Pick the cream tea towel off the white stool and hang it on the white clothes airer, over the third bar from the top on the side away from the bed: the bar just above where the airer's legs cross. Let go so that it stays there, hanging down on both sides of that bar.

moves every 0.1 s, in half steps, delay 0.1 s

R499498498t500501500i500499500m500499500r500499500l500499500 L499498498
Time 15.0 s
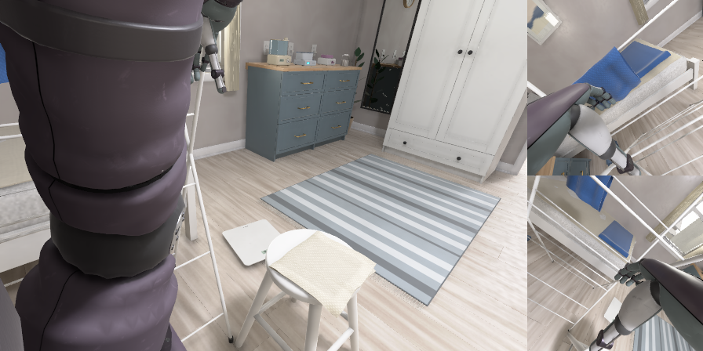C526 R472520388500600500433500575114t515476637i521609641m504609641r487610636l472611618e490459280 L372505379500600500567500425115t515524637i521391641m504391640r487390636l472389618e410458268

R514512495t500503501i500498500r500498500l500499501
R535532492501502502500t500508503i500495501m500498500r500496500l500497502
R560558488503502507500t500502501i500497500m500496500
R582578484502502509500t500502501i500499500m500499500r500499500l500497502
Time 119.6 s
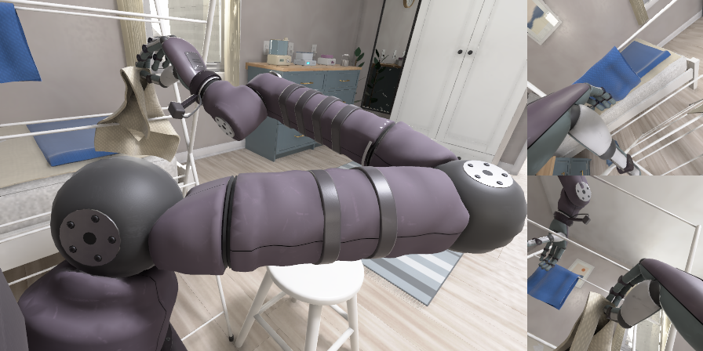C526 R439516401418522553484403516001t515531640i520547643m505546641r488542636l472545620e557537311 L372505379500600500567500425115t515524637i521391641m504391640r487390636l472389618e410458268

hold
hold
hold
hold
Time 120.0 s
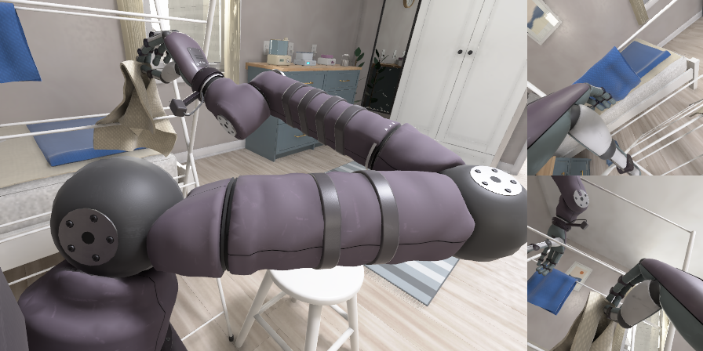C526 R440514400418520553485402515001t515531640i520547643m505546641r488542636l472545620e557537310 L372505379500600500567500425115t515524637i521391641m504391640r487390636l472389618e410458268

hold
hold
hold
hold
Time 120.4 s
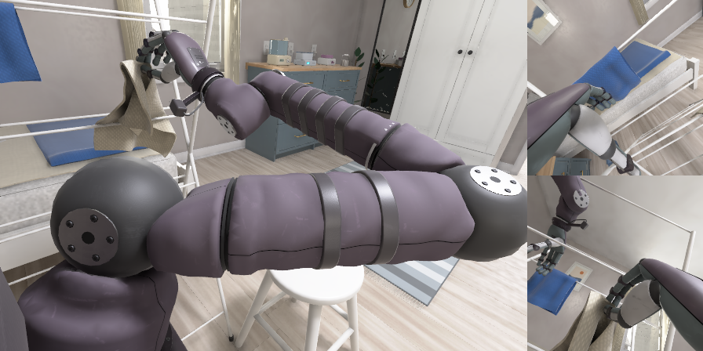C526 R440514400417520553485402515001t515531640i520547643m505546641r488542636l472545620e557537310 L372505379500600500567500425115t515524637i521391641m504391640r487390636l472389618e410458268

hold
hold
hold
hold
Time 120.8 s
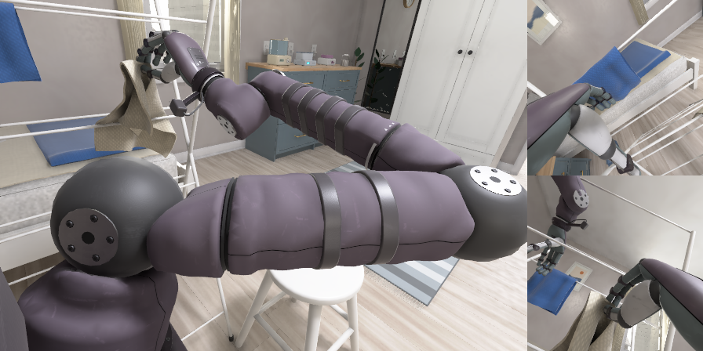C526 R440514400417520553485402515001t515531640i520547643m505546641r488542636l472545620e557537310 L372505379500600500567500425115t515524637i521391641m504391640r487390636l472389618e410458268

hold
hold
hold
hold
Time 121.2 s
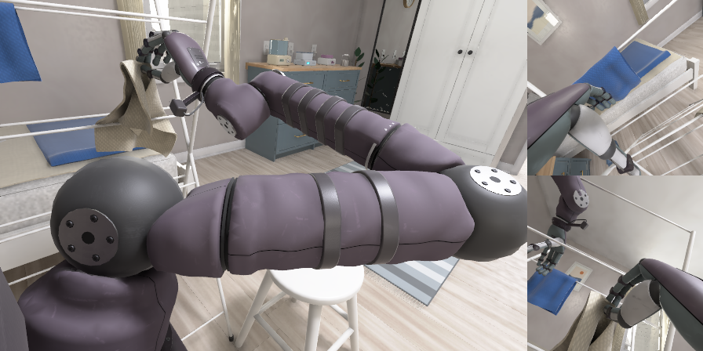C526 R440514400417520553485402515001t515531640i520547643m505546641r488542636l472545620e557537310 L372505379500600500567500425115t515524637i521391641m504391640r487390636l472389618e410458268

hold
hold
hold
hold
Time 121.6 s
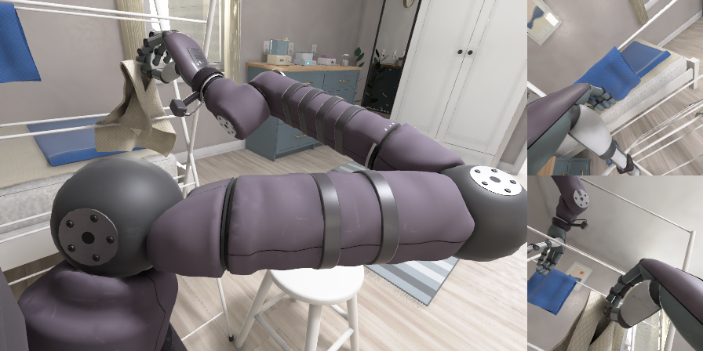C526 R440514400417520553485402515001t515531640i520547643m505546641r488542636l472545620e557537310 L372505379500600500567500425115t515524637i521391641m504391640r487390636l472389618e410458268

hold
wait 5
R499500498
R498514500499500498500
R495532503495500495500
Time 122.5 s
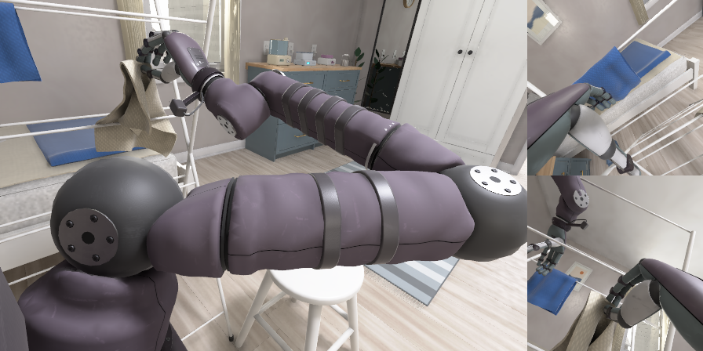C526 R440514400418520553485402515001t515531640i520547643m505546641r488542636l472545620e557537310 L372505379500600500567500425115t515524637i521391641m504391640r487390636l472389618e410458268

R492554506492498490500e497478503
R489568510491498488500e499476506
R489574510490498489500e500486508
R489576510492500492500
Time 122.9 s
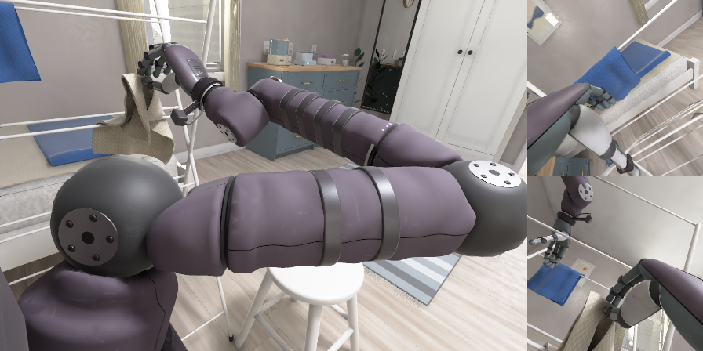C526 R439522401418525551481403518001t515531640i520547643m505546641r488542636l472545620e557535310 L372505379500600500567500425115t515524637i521391641m504391640r487390636l472389618e410458268

R489578510
R488578507497502497500
R490578508500502498500
R490576508502502500500
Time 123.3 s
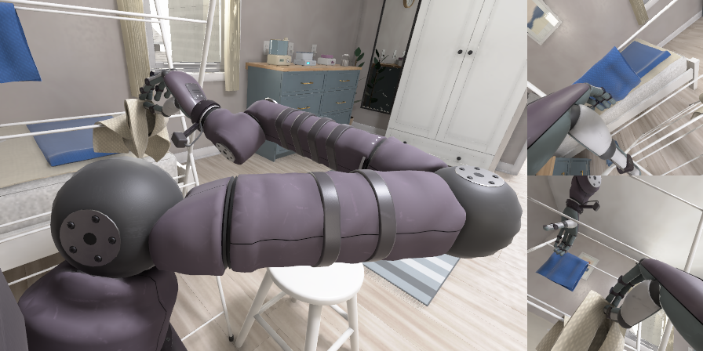C526 R438535403419530550478405521001t515530640i520547643m505546641r488542636l472545620e557540313 L372505379500600500567500425115t515524637i521391641m504391640r487390636l472389618e410458268

R490574508e496554516
R490570508503502503500e495540519
R490566506503502503500e493534519
R490562506505500503500e495530519
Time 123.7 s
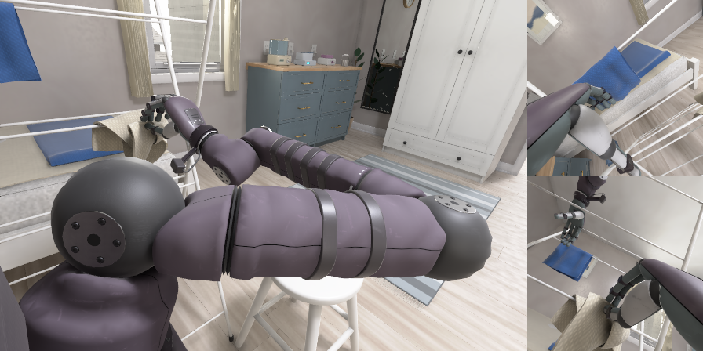C526 R437547405419529552479404521001t515530640i520547643m505546641r488542636l472545620e556550315 L372505379500600500567500425115t515524637i521391641m504391640r487390636l472389618e410458268

R490556506503500503500e495522521
R492548506503500503500e495516521
R495530503
R498516501
